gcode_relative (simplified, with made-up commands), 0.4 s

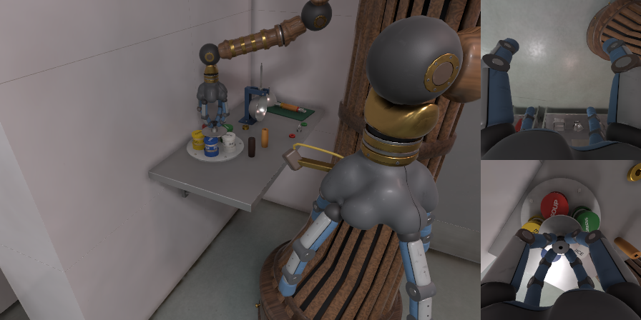R 346 -493 124, 0 0 -100, -67 75 0, 30, tips 0 -24 178, 24 0 178, 0 25 178, -25 0 178. L 397 516 361, 0 0 -100, 0 -100 0, 195, tips 0 110 179, 110 0 179, 0 -110 179, -110 0 179. Base. Camera 657 767 733, -27 -80 -53, -95 33 -1

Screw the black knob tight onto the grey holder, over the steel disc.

T1 G91 G1 X-0.1 Y0.0 Z-7.6 A0.0 B0.1 C-2.0 S14.9
